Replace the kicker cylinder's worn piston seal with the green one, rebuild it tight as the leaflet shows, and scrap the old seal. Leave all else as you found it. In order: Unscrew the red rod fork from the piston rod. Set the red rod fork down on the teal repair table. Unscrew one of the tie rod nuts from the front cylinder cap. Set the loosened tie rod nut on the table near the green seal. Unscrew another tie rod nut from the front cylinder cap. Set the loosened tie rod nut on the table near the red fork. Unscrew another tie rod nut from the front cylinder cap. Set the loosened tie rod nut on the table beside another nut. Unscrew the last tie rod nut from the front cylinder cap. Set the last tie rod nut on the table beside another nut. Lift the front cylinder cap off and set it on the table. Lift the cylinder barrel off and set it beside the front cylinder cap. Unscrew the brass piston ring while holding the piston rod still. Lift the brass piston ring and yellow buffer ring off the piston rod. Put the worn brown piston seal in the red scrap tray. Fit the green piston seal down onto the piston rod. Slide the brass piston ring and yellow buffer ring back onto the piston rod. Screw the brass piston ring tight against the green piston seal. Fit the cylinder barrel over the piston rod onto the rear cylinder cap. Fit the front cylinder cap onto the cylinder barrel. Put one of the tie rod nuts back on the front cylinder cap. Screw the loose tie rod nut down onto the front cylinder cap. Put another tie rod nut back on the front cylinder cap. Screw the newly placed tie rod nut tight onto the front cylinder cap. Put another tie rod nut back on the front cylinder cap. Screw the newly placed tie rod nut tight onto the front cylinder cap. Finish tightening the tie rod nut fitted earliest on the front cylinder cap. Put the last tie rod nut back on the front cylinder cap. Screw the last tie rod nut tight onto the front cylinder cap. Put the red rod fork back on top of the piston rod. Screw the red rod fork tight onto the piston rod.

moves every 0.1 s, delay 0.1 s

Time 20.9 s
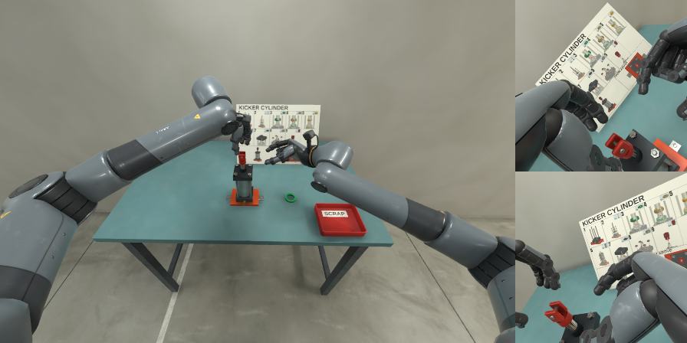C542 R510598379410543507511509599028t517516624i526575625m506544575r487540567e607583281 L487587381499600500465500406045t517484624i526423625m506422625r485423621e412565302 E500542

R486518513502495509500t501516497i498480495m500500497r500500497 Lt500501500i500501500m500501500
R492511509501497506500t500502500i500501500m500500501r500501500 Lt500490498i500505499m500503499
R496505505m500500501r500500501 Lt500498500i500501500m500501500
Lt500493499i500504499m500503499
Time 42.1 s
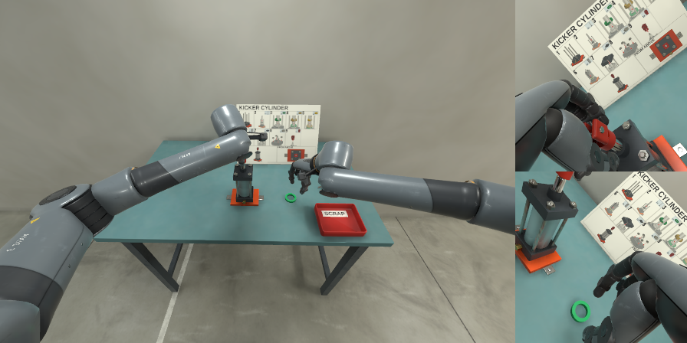C542 R538618365500600500467500594024t517518623i526574625m506544574r487540567e614555283 L488601382500600500498500400035t516479624i526427625m506427624r485427621e416572302 E500542

Lt500494500i500505500m500504500r500505500
hold
Lt500494500m500504500r500505500
L500500500t500495500i500505500m500505500r500505500
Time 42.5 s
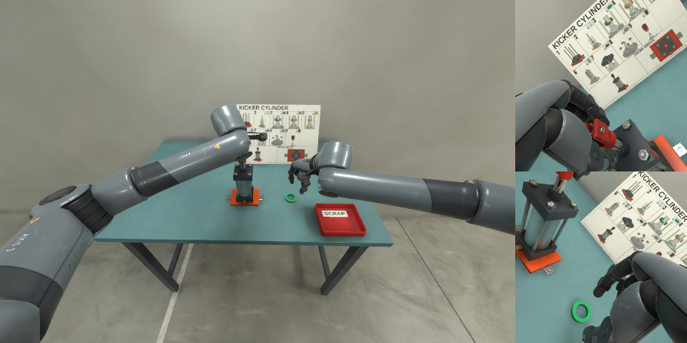C542 R538618365500600500467500594024t517518623i526574625m506544574r487540567e614555283 L488601382500600500498500400026t517473624i525431625m506430624r486432621e416572302 E500542

Lt500496500m500505500r500505500
Lt500495500i500499500m500505500r500505500
Lt500500499i500498500m500505500r500505500
Lm500506500r500505500
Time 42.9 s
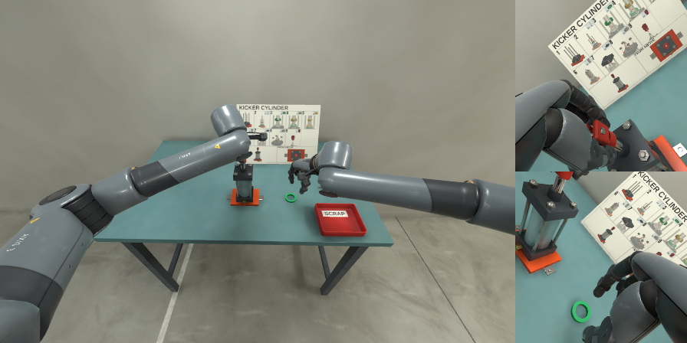C542 R538618365500600500467500594024t517518623i526574625m506544574r487540567e614555283 L488601382500600500498500400020t517470624i525432625m506435625r486438621e416572302 E500542

Lt500497499i500502499m500501499r500502500
Lt501491499i500505499m500500499
hold
Lt501494499i500503500m500502499
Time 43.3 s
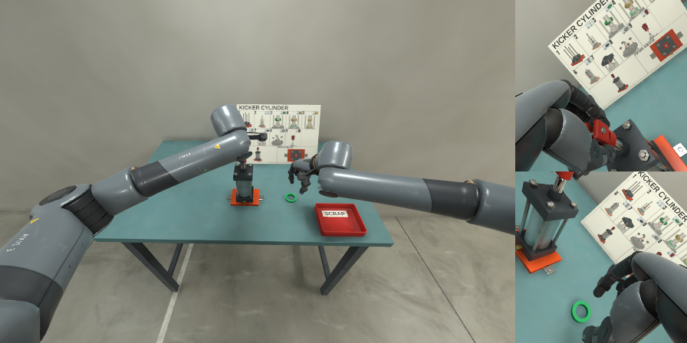C542 R538618365500600500467500594024t517518623i526574625m506544574r487540567e614555283 L488601382500600500498500400018t517468624i525432625m506434625r486440621e416572302 E500542

Lt501495498i500505499
Lt501494498m500504499
hold
Lm500503499
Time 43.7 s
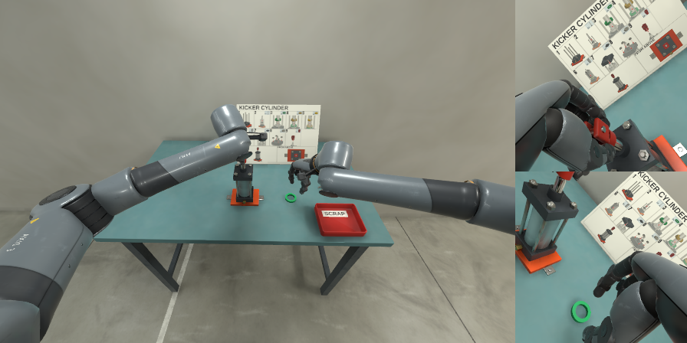C542 R538618365500600500467500594024t517518623i526574625m506544574r487540567e614555283 L488601382500600500498500400018t517468623i525433625m506435625r486440621e416572302 E500542

hold
L500498500500499500500
L500495500500496500500
L500493500500494500500
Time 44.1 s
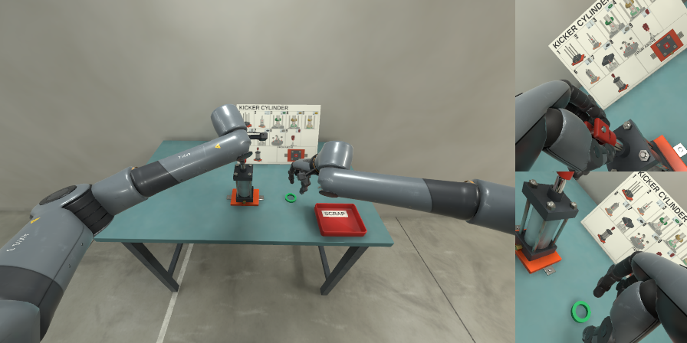C542 R538618365500600500467500594024t517518623i526574625m506544574r487540567e614555283 L487600382500600500501500400018t517468623i525433625m506435625r486440621e417572302 E500542

L500493499500494500500
L500493499500494500500
L501492500500494500500t501493499i500505499
L500494500500495500500t501492498i500506499
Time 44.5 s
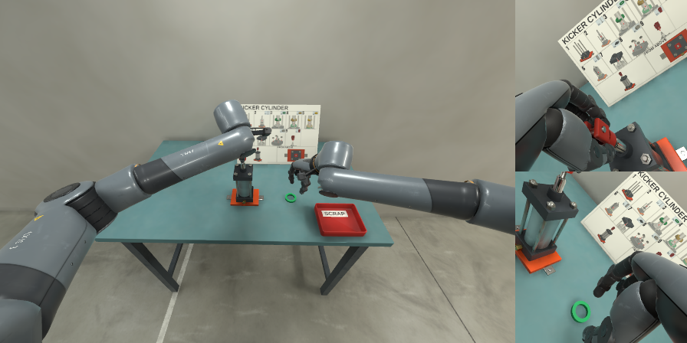C542 R538618365500600500467500594024t517518623i526574625m506544574r487540567e614555283 L488597382500600500510500401018t517468623i525433625m506435625r486440621e419571303 E500542

L500497500t501491498m500503499
Lt501490497i499507498
hold
hold
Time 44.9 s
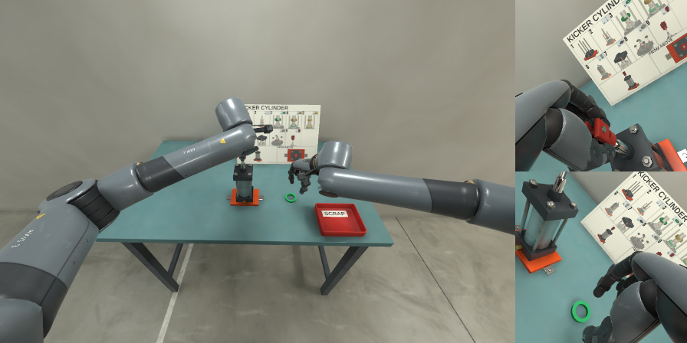C542 R538618365500600500467500594024t517518623i526574625m506544574r487540567e614555283 L488597382500600500512500401017t516468623i525433625m506435625r486440621e419571303 E500542

Ri500502500
Rt500493502i501509502
Rt500482501i502521501
Rt500474499i502525499
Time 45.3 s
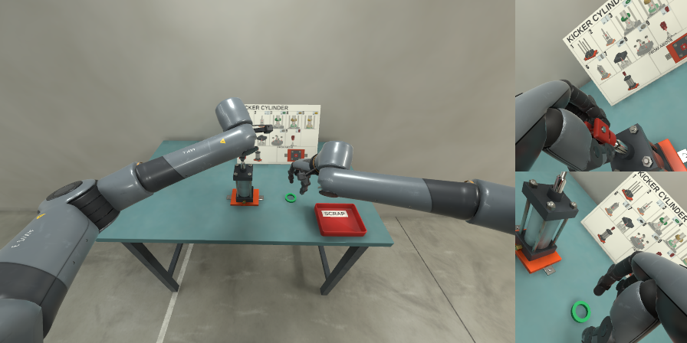C542 R538618365500600500467500594036t517511625i527584627m506544574r487540567e614555283 L488597382500600500512500401017t516468623i525433625m506435625r486440621e419571303 E500542

Rt500476497i502521497
Ri501512497
hold
hold
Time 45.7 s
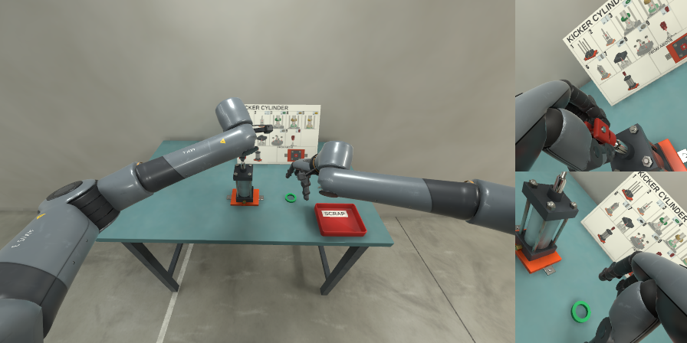C542 R538618365500600500467500594069t517488622i529603625m506544574r487540567e614555283 L488597382500600500512500401017t516468623i525433625m506435625r486440621e419571303 E500542

hold
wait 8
R494497506500499500500t500510502i500498500 L500493496
R487495513500497500500t500516501i499492500 L499488491500502500500
R479492522500495500500t500517497i499490500 L497492478500505500500
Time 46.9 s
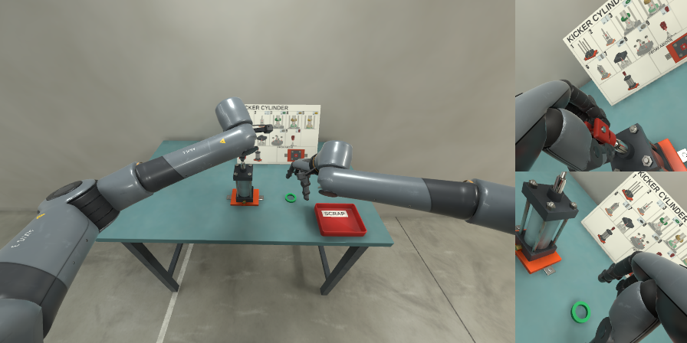C542 R536617367500600500466500594063t517492623i528599626m506544574r487540567e612555286 L488595380500600500512500401017t516468623i525433625m506435625r486440621e418570303 E500542

R472489530500494500500t500512493i499492499 L495503464500508500500
R464486536500493500500t500511486i499492493 L494519456500511500500
R458484541501491500500t500511487i499490487e458496534 L492532454499512500500e468516473
R456486539501491500500t500511491i499489485 L491543457499511500500e469517470
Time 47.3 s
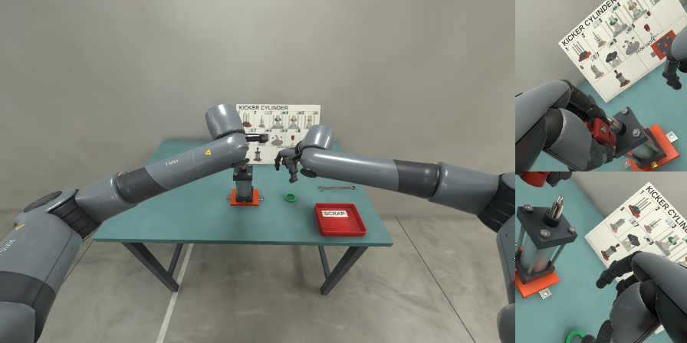C542 R523613380500600499457501590037t517511613i527586622m506544574r487540567e597555299 L486599365500600501499501400017t516468623i525433625m506435625r486440621e406576295 E500542

R455489533501492500500t500511497i499490490 L492548461499510500500e473518469
R456496519501495500500t500506499i499490495 L492552466499510500500e477518469
R459501507501497500500t500504500i499490499 L492553472499510500500e480515470
R468504499i499495500 L493556480500512500500e485514473
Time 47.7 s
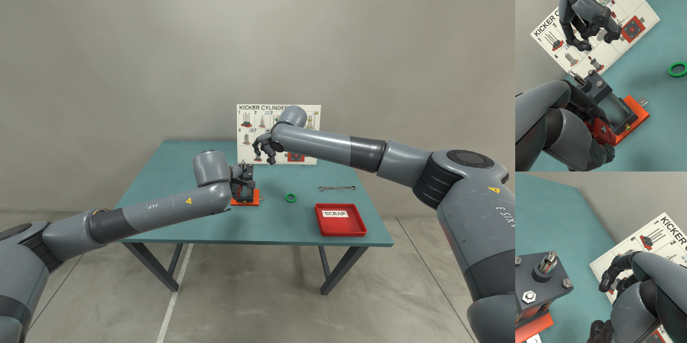C542 R504609392500600499448501585019t517522608i526572609m506544575r487540567e580555308 L482620350500600500483500401017t516468623i525433625m506435625r486440621e397583281 E500542

R479503497i499496500 L494555491500513500500e491512479
R490503497 L495549504500511500500e498510489
Rt500502500 L497539514500509500500t502492498m500504498
Rt500500499i500498499 L499529512
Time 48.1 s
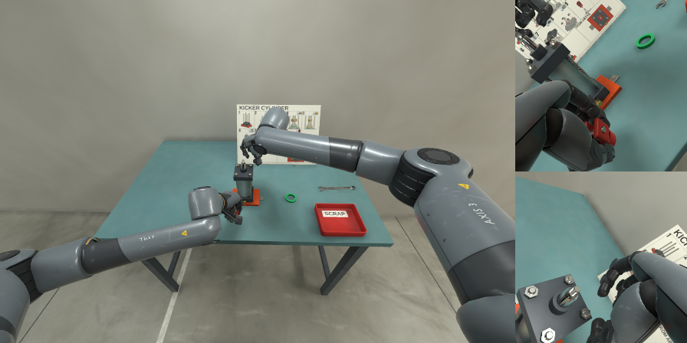C542 R496611391500600500447500585015t517524608i526567609m506544575r487540567e576556309 L480642348499600500467500406017t516468623i525433624m506435625r486440621e395588276 E500542

Rt501505498i500493497m500500498r500500498 L500519505
R500499499500499500500t500500499i500499500m500500501r500500501 L501509500500500499500
Rt501505499i500496499m500500499r500500499 L500502499
Rt499500501i500504502m500500501r500500501
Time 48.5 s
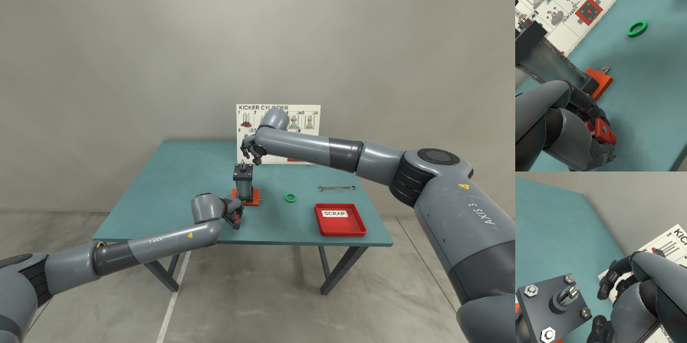C542 R496611391500600500447500585010t518527606i525563608m506544574r487540566e576556309 L479649350500600500464500407017t517468623i525433624m506436624r486440621e396590276 E500542

hold
hold
R500500500t500499500
R498503499 L500502500
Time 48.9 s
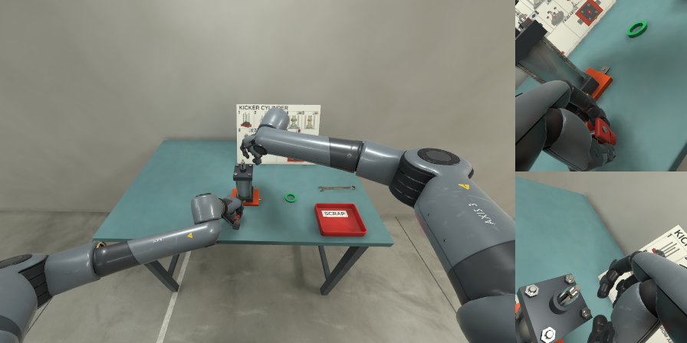C542 R496611391500600500447500585011t517527607i526566609m506544575r487540567e576556309 L479649350500600500464500407017t517468623i525433624m506436624r486440621e396590275 E500542

R495509496 L500506500t500491497m500503499
R494513495500500501500 L500508500
R494514495 L500507500
R495512496 L500504500
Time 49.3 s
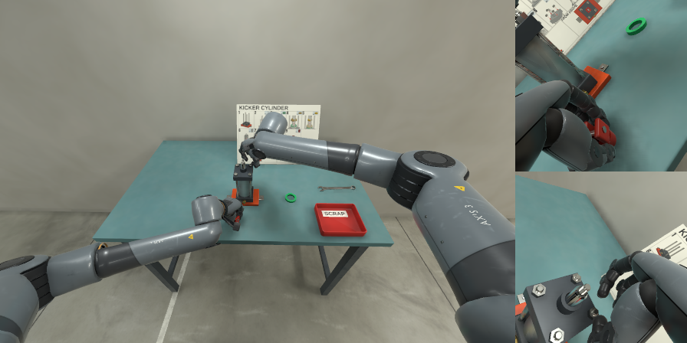C542 R494615390499600500447500585012t517527607i526566609m506544575r487540567e575559309 L479652350500600500464500407017t516468623i525433624m506436624r486440621e397591275 E500542

R498509498
R500504499 L500500500
hold
R500502500
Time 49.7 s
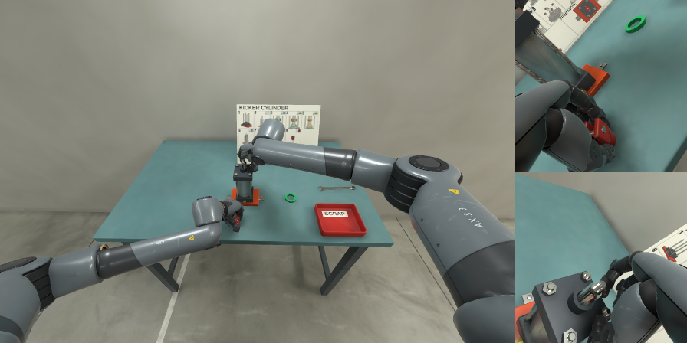C542 R493618389499600500447499585012t517527607i526566609m506544575r487540567e575560309 L479653350500600500464500407017t516468623i525434624m506436624r486440621e397591275 E500542

hold
Rt500500501
L500500500
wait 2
L501500501
Rt500499501
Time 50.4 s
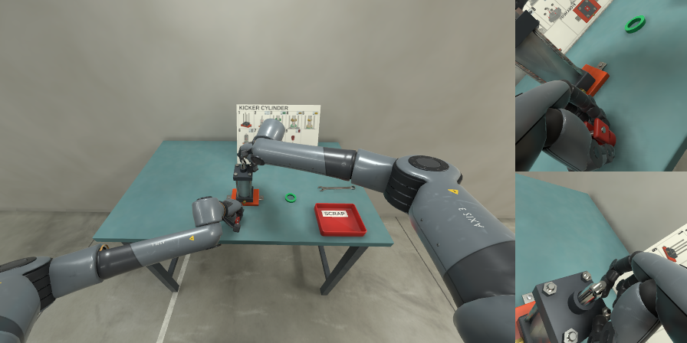C542 R493618389499600500447499585011t517527607i526566609m506544575r487540567e575560309 L479653350500600500464500407017t516468623i525434624m506436624r486440621e397592275 E500542

Ri500501501 L500500500
hold
R501502500
R505500503 L500502501
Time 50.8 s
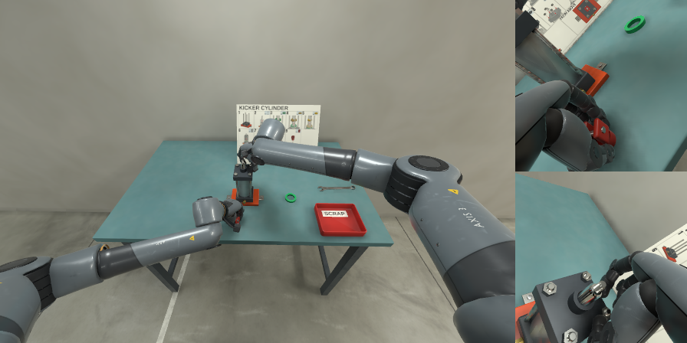C542 R493618389499600500447499584011t517527607i526566609m506544575r487540567e575560309 L479653350500600500464500407017t516468623i525434624m506436624r486440621e397592275 E500542

R510498505 L500503501
R515499504 L500503500
R516500502 Lt502491498
R508500498t500500499i500500499
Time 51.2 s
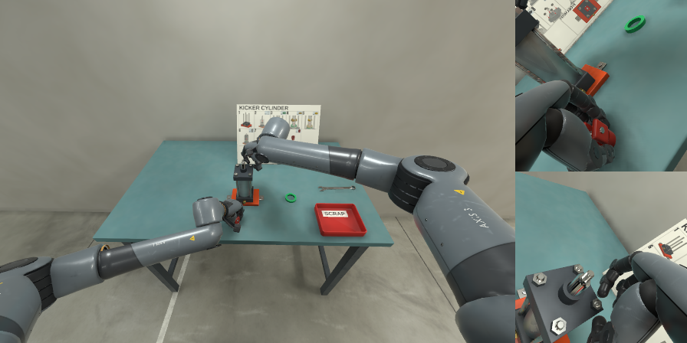C541 R499617391499600500447500585013t517526608i526567610m506544575r487540567e578560308 L479653351500600500464500407017t516469623i525434624m506436624r486440621e397592275 E500542

R499500494
R493501492
R493501491i500499500
R495501490500500500500i500497500
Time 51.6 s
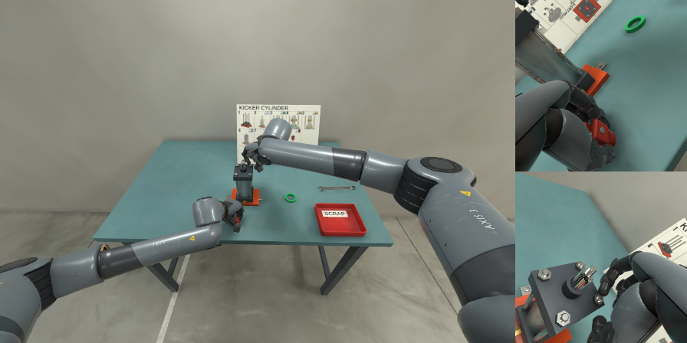C542 R497617388499600500447499585013t517526607i526569609m506544575r487540567e579560308 L480653351500600500464500407017t516469623i525434624m506436624r486440621e397592275 E500542

R496502490
R492502498i500495499
R488500508i500497499e485497505
R488500513i500500499
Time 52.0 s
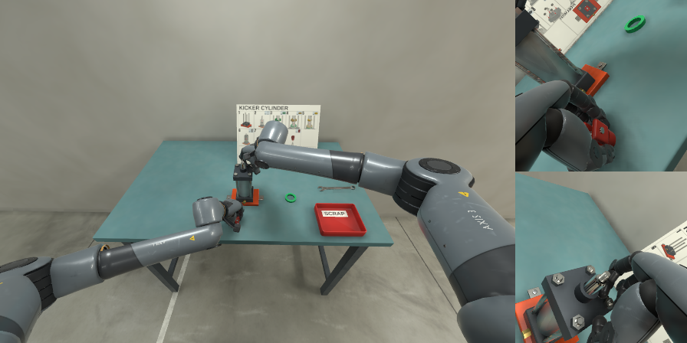C541 R493617387499600500447499585012t517526607i526565609m506544575r487540567e576560309 L479653351500600500464500407017t516469623i525434624m506436624r486440621e397592275 E500542

R493500514i500501500
R500499512
R505499509
R508500510
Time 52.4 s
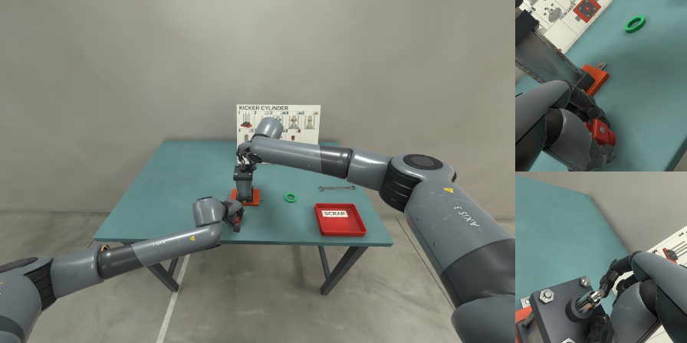C541 R492617391499600500446500584013t520525608i526566609m506544575r487540567e572560310 L479653351500600500464500407017t516468623i525434624m506436624r486440621e397592276 E500542

R509501512t497502499
R508501515
R506502515t496505498
R508503505
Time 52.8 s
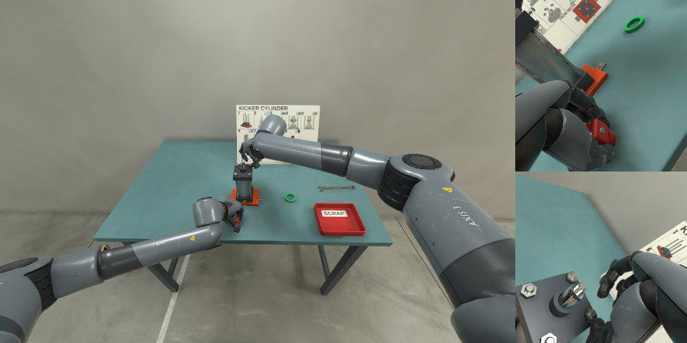C541 R495617396499600500447499585012t517526608i526566609m506544575r487540567e571560311 L479653351500600500464500407017t516469623i525434624m506436624r486440621e397592276 E500542

R511502493t500501499
R512500486t501499500
R508499486
R501500490
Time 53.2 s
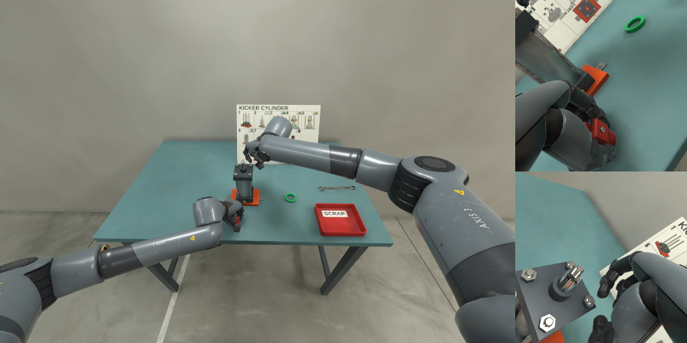C541 R499617391499600501447499585012t517527607i526566609m506544575r487540567e578560308 L479653351500600500464500407017t516468623i525434624m506436624r486440621e397592276 E500542

R495501492
R493501492
R493501491
R495501489e502497500
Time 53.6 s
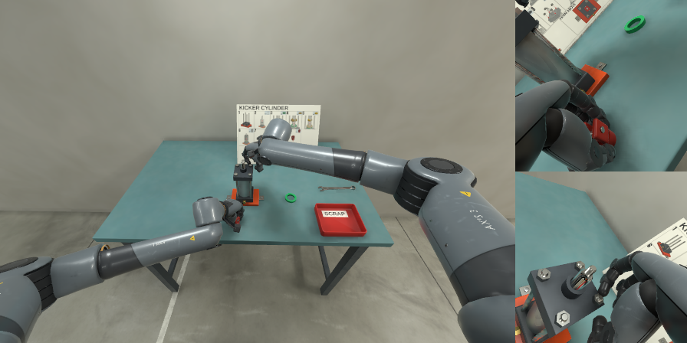C542 R497617388499600501447499585013t517526607i526568610m506544575r487540567e579560308 L480653351500600500464500407017t517468623i525434624m506436624r486440621e397592275 E500542

R495502489
R492502498i499495498
R488500508
R488499514i500499500
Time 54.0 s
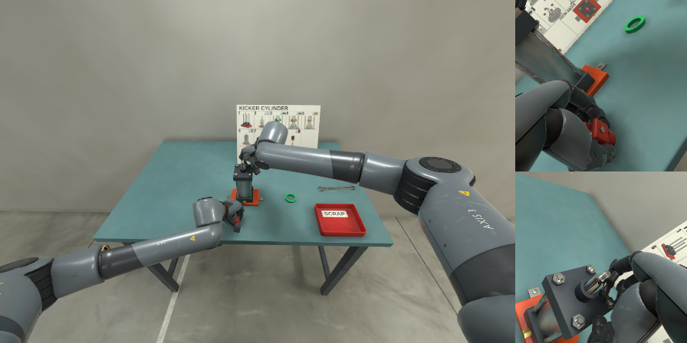C541 R493617387499600500447499585012t517526607i526565608m506544575r487540567e576560309 L479653351500600500464500407017t517468623i525434624m506436624r486440621e397592275 E500542

R492500514i500501500
R500500511
R505499508i500501500
R508500510
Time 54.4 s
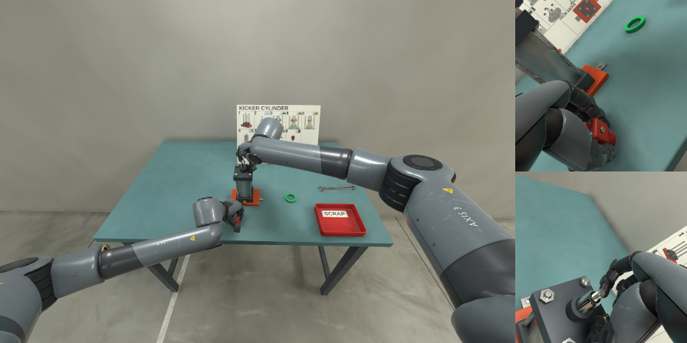C541 R492617391499600500447500585014t519525608i526566608m506544575r487540567e572560310 L480653351500600500464500407017t517468623i525433624m506436624r486440621e398592276 E500542

R508500513t498502499
R507501515t497503498
R504502513t498504498
R507503504t499505498
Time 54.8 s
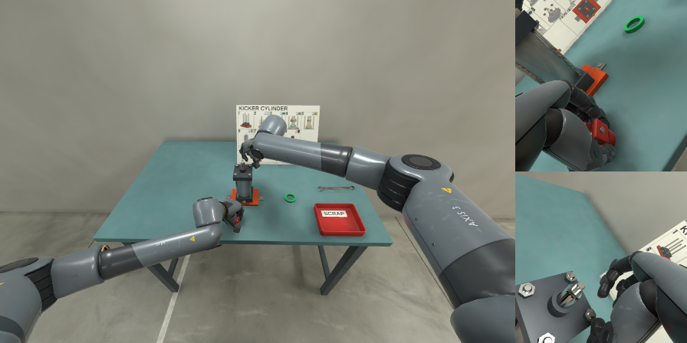C541 R495617396499600500447499585012t517526607i526566608m506544575r487540567e571560310 L479653351500600500464500407017t516469623i525434624m506436624r486440621e397592275 E500542

R512501493t500501500
R512500492
hold
Rt501499500
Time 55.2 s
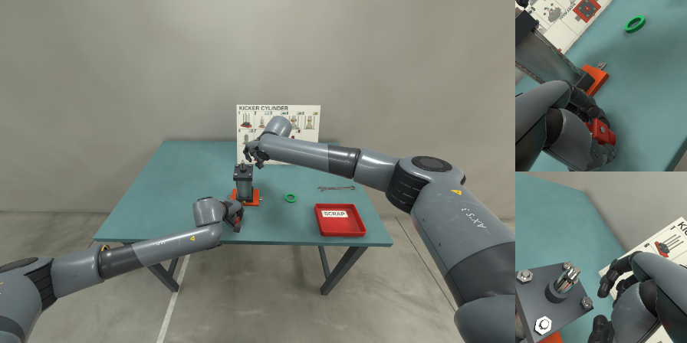C541 R499617394499600501447499585011t517527607i526566608m506544575r487540567e575560309 L479653351500600500465500407017t516469623i525434624m506436624r486440621e397592276 E500542

hold
hold
hold
hold
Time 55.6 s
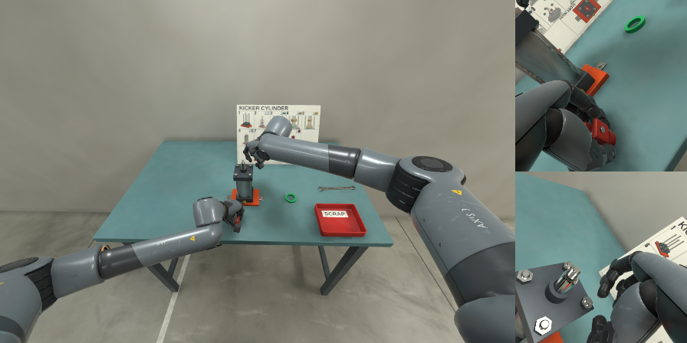C542 R499617393499600500447499585012t517527607i526566608m506544575r487540567e576560309 L480653351500600500464500407017t517469623i525434624m506436624r486440621e397592275 E500542

hold
hold
R500500501
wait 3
R494500495 L500502500t501496499i500503499m500501500
R487500490 L500501500t500501500i500501500m500501500
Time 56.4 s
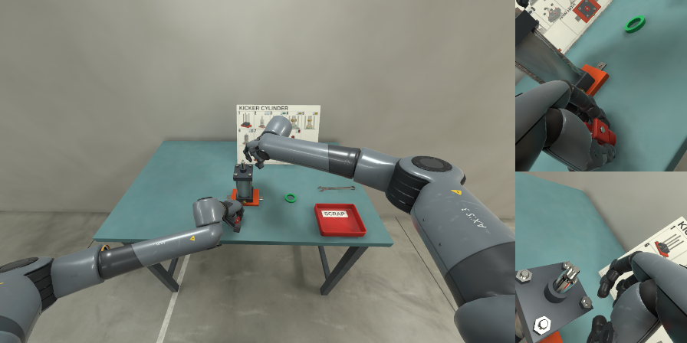C542 R499617393499600500447499585012t517527607i526566608m506544575r487540567e576560309 L480653351500600500464500407017t517469623i525434624m506436624r486440621e397592275 E500542

R482500492 L500500500i500499500m500499500r500499500
R483499498e488497504 L500499499t500501500i500498500m500498500r500498500
R494499506 L500496499t500502500i500498500m500497500r500497500
R506499513 L499492500t500503500i500497500m500497500r500496500
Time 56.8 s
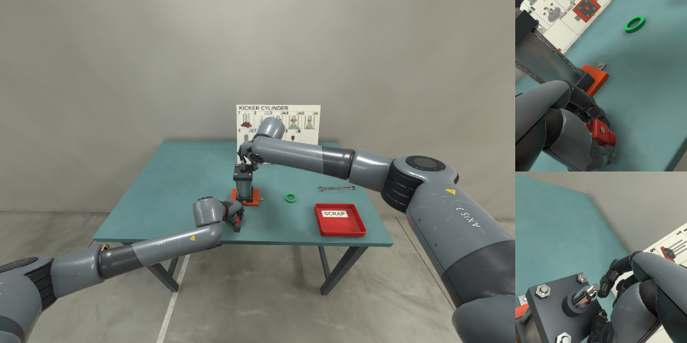C541 R492617391499600500447500585014t517525608i526566608m506544575r487540567e572559310 L480653350500600500464500407021t516470623i525432624m506434624r486439621e397592275 E500542

R513500515 L498485502t500511500i501492500m500492500r499489500
R515502511t498504498 L499479503t500512500i501490500m500491500r499489500
R514503498 L500473502i501493500m500492500r499489500
R512502485 L500470500i500499500e494484506
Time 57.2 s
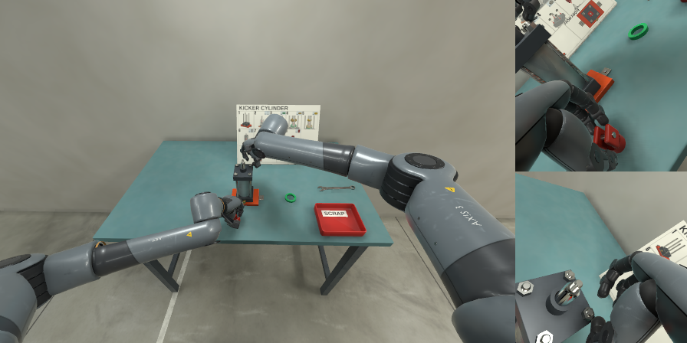C542 R497617394499600500447499585012t517527607i526566608m506544575r487540567e575559309 L479645350500600500464500407040t516481623i526423624m506426625r485428621e395588276 E500542

R503500480t500499500 L502473499
R492499482 L501481499
R485501488 L500491500r500499500
R483502493
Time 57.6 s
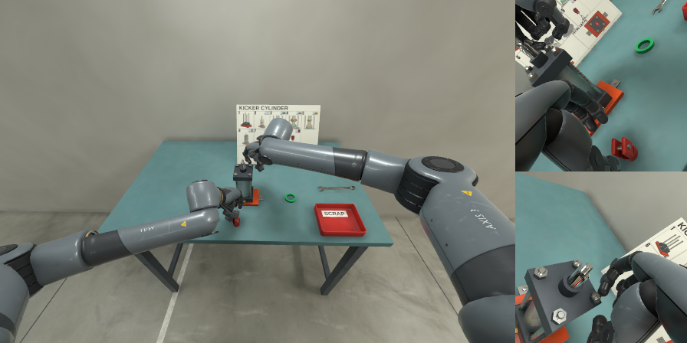C542 R497616388499600501447499585014t517526607i526569609m506544575r487540567e578560308 L479635351500600500464500407044t516484623i526423624m506423625r485423621e394584278 E500542

R486501505i500497500
R490498515i500499500
R499498518
R509499517i500501500
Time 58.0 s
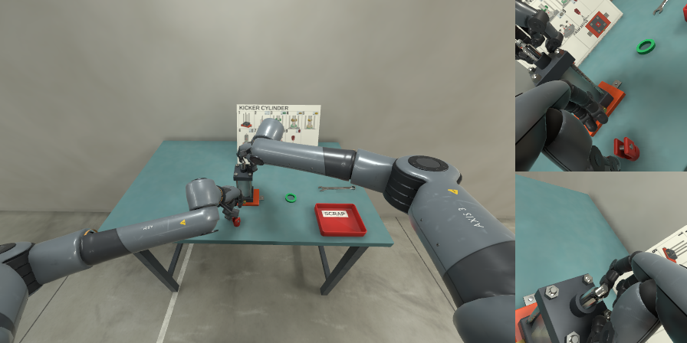C542 R492617390499600500447500585013t518525608i526565609m506544575r487540567e572560310 L480635350500600500464500407044t516484623i526423624m506423625r485423621e394584278 E500542

R517500515t498502499
R521501512e508495499
R523502503t491505498e516496497
R515504490e521499494
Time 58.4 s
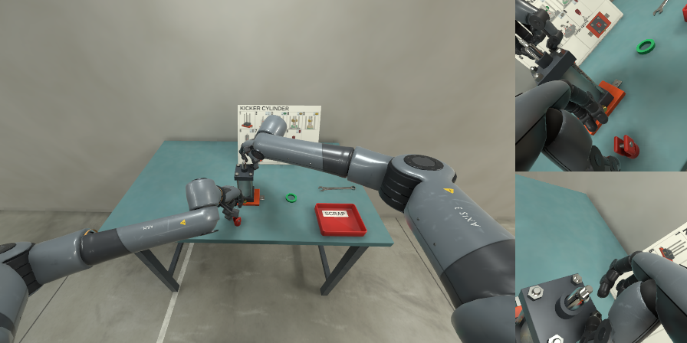C541 R498616395499600501447499585013t519525608i526566609m506544575r487540567e576559310 L480635351500600500464500407044t516484623i526423624m506423625r485423621e394584279 E500542

R501502482t499501500
R489498481
R483498486t502499500 L498498499
R483501493t501499500i500497499 L498500500
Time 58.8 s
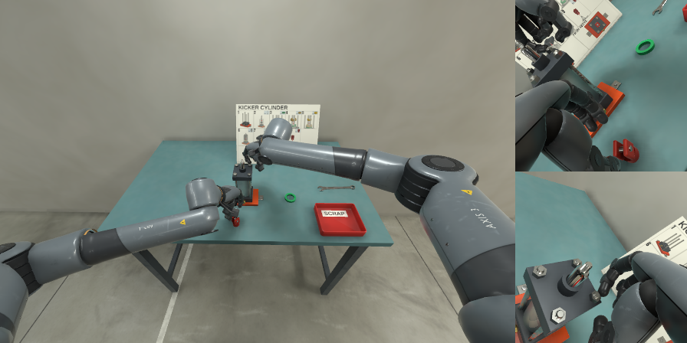C542 R497616388499600501447499585013t516527607i526569609m506544575r487540567e578559308 L480635350500600500464500407044t516484623i526423624m506423625r485423621e394584278 E500542

R486500506
R490498516i500499500
R499498518
R510499516 L501500500
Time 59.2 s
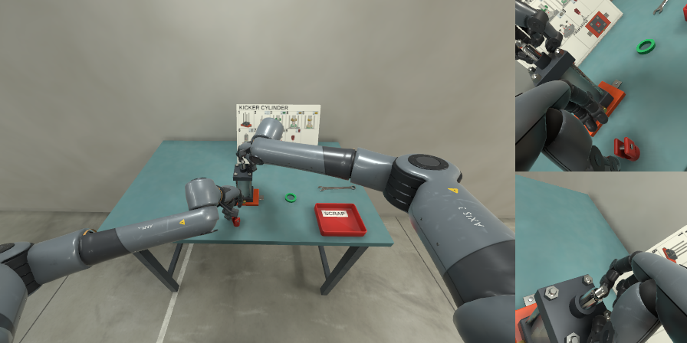C542 R491617390499600500447500585013t518525608i526566609m506544575r487540567e572560310 L479635350500600500464500407044t516484623i526423624m506423625r485423621e394583278 E500542

R518500515 L501500500
R522501512t495503498
R525502503t491504498
R525503494t489505497 L503501503
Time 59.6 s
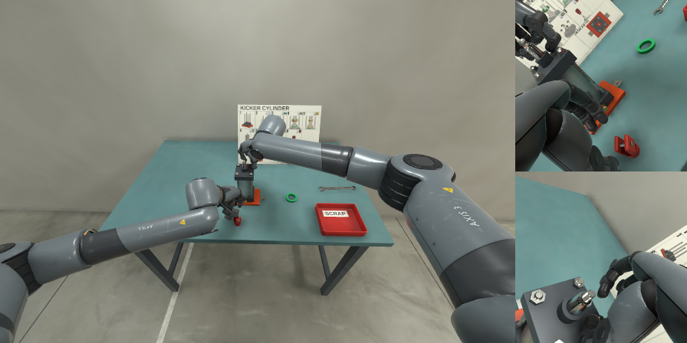C541 R497616394499600500447499585015t522523609i526566609m506544575r487540567e576560310 L480635351500600500464500407044t516484623i526423624m506423625r485423621e395584279 E500542

R505503484t496503499e516497495 L503501502
R489499482t501500500 L499499499
R482498486
R478500490 L497500498
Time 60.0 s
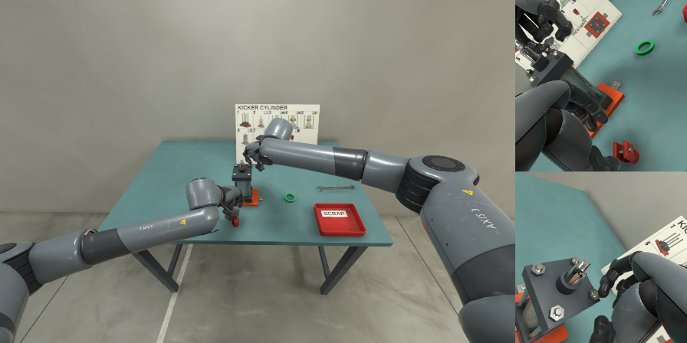C542 R497617388499600501447499585013t516527607i526569610m506544575r487540567e578559308 L479635350500600500464500407044t516484623i526423624m506423625r485423621e393584278 E500542

R483500503 L498500499
R489498515
R500499519 L501500501
R510500517
